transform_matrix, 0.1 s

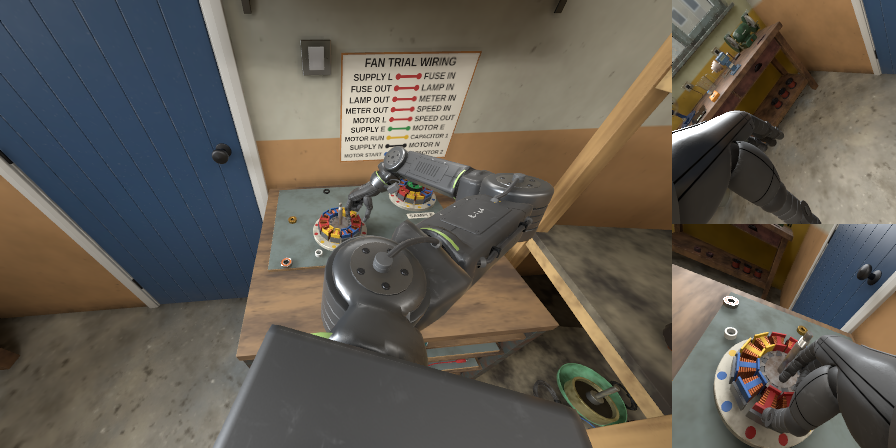R 148 -615 933, -1 25 -97, 100 1 0, 20, tips 12 17 104, 13 62 106, 6 36 62, -8 34 53, -19 33 47. L 504 262 1066, 0 0 -100, -100 0 0, 81, tips 13 10 103, 18 -89 104, 3 -90 105, -11 -90 102, -24 -88 86. Base. Head -75 43. Camera 73 -82 1407, 19 -71 -68, -97 -26 0
right matrix: -0.006 1.000 -0.006 0.148 0.968 0.007 0.251 -0.615 0.251 -0.005 -0.968 0.933; gripper: 0.020; thumb: 0.012 0.017 0.104; index: 0.013 0.062 0.106; middle: 0.006 0.036 0.062; ring: -0.008 0.034 0.053; little: -0.019 0.033 0.047
left matrix: 0.001 -1.000 -0.002 0.504 -1.000 -0.001 0.001 0.262 -0.001 0.002 -1.000 1.066; gripper: 0.081; thumb: 0.013 0.010 0.103; index: 0.018 -0.089 0.104; middle: 0.003 -0.090 0.105; ring: -0.011 -0.090 0.102; little: -0.024 -0.088 0.086
base: 0.000 0.000 0.000
head: -1.310 0.751

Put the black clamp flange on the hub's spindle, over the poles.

right matrix: 0.105 0.994 0.017 0.151 0.976 -0.106 0.190 -0.616 0.190 -0.003 -0.982 0.982; ring: -0.009 0.034 0.055; little: -0.018 0.033 0.048
left matrix: 0.000 -1.000 0.000 0.504 -1.000 0.000 0.000 0.262 0.000 0.000 -1.000 1.066
head: -1.308 0.751
